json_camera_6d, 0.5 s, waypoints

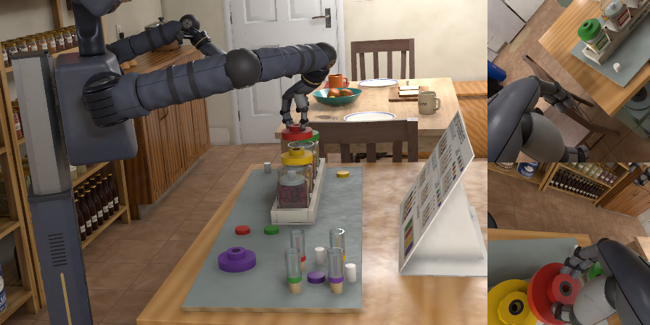R 148 -107 1940, 8 96 28, -60 -18 78, 36, tips 15 20 124, 25 71 125, 7 72 125, -10 43 56, -22 42 51. L -83 -274 2362, 9 96 28, -89 -5 45, 56, tips 16 -11 124, 23 -82 126, 6 -82 125, -10 -40 66, -21 -39 59. Base. Camera 669, -8 -96 -28
{"right": {"position": [0.148, -0.107, 1.940], "rotation": [-0.796, 0.228, -0.561, -0.600, -0.177, 0.780], "gripper": 0.036, "thumb": [0.015, 0.020, 0.124], "index": [0.025, 0.071, 0.125], "middle": [0.007, 0.072, 0.125], "ring": [-0.010, 0.043, 0.056], "little": [-0.022, 0.042, 0.051]}, "left": {"position": [-0.083, -0.274, 2.362], "rotation": [-0.447, 0.289, -0.847, -0.890, -0.051, 0.453], "gripper": 0.056, "thumb": [0.016, -0.011, 0.124], "index": [0.023, -0.082, 0.126], "middle": [0.006, -0.082, 0.125], "ring": [-0.010, -0.040, 0.066], "little": [-0.021, -0.039, 0.059]}, "base": [0.000, 0.000, 0.000]}

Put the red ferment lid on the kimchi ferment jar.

{"right": {"position": [0.164, -0.099, 2.010], "rotation": [-0.686, 0.258, -0.680, -0.723, -0.136, 0.677], "gripper": 0.022, "thumb": [0.017, 0.037, 0.121], "index": [0.023, 0.063, 0.123], "middle": [0.006, 0.064, 0.123], "ring": [-0.010, 0.043, 0.056], "little": [-0.021, 0.041, 0.052]}, "left": {"position": [-0.084, -0.274, 2.362], "rotation": [-0.447, 0.288, -0.847, -0.890, -0.051, 0.453], "gripper": 0.056, "thumb": [0.016, -0.011, 0.124], "index": [0.023, -0.082, 0.125], "middle": [0.006, -0.082, 0.125], "ring": [-0.010, -0.040, 0.066], "little": [-0.021, -0.039, 0.059]}, "base": [0.000, 0.000, 0.000]}
